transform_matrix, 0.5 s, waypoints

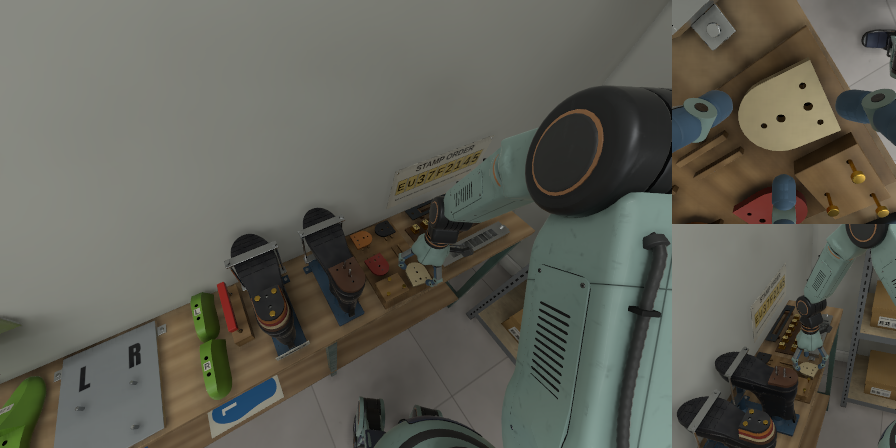R 427 26 836, -1 0 -100, -86 51 1, 74, tips 0 -45 147, 39 22 146, -39 23 147. Base. Camera 46 221 1519, 59 9 -80, 14 -99 0
matrix: -0.506 -0.862 -0.005 0.427 -0.862 0.506 0.002 0.026 0.001 0.006 -1.000 0.836; gripper: 0.074; thumb: 0.000 -0.045 0.147; index: 0.039 0.022 0.146; middle: -0.039 0.023 0.147
base: 0.000 0.000 0.000

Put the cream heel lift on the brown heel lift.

matrix: -0.499 -0.867 -0.005 0.425 -0.867 0.499 0.002 0.026 0.001 0.005 -1.000 0.812
